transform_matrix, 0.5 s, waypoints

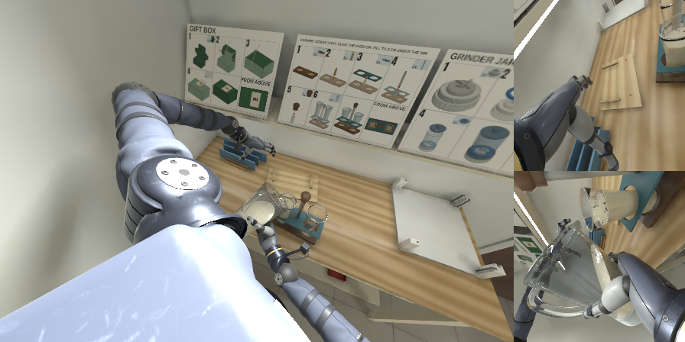R 250 307 194, -22 86 46, 57 50 -65, 96, tips 14 -8 124, 20 111 121, 3 107 125, -13 106 121, -29 106 102. L 419 532 185, 0 0 -100, -92 40 0, 96, tips 15 36 106, 21 -130 107, 4 -131 108, -13 -131 105, -31 -124 85. Base. Head 55 50. Camera 95 65 776, 37 53 -77, 82 -57 0
right matrix: 0.790 0.574 -0.217 0.250 -0.124 0.496 0.859 0.307 0.601 -0.652 0.463 0.194; gripper: 0.096; thumb: 0.014 -0.008 0.124; index: 0.020 0.111 0.121; middle: 0.003 0.107 0.125; ring: -0.013 0.106 0.121; little: -0.029 0.106 0.102
left matrix: -0.400 -0.916 0.000 0.419 -0.916 0.400 -0.002 0.532 0.002 0.000 -1.000 0.185; gripper: 0.096; thumb: 0.015 0.036 0.106; index: 0.021 -0.130 0.107; middle: 0.004 -0.131 0.108; ring: -0.013 -0.131 0.105; little: -0.031 -0.124 0.085
base: 0.000 0.000 0.000
head: 0.963 0.871

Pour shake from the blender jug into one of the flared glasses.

right matrix: 0.801 0.561 -0.208 0.250 -0.126 0.498 0.858 0.307 0.585 -0.661 0.469 0.198; gripper: 0.087; thumb: 0.016 0.038 0.124; index: 0.020 0.085 0.127; middle: 0.004 0.088 0.125; ring: -0.012 0.101 0.123; little: -0.028 0.103 0.103
left matrix: -0.400 -0.916 0.000 0.419 -0.916 0.400 -0.001 0.532 0.001 0.000 -1.000 0.186; thumb: 0.016 0.036 0.106; ring: -0.012 -0.131 0.104; little: -0.031 -0.125 0.083
head: 0.960 0.870
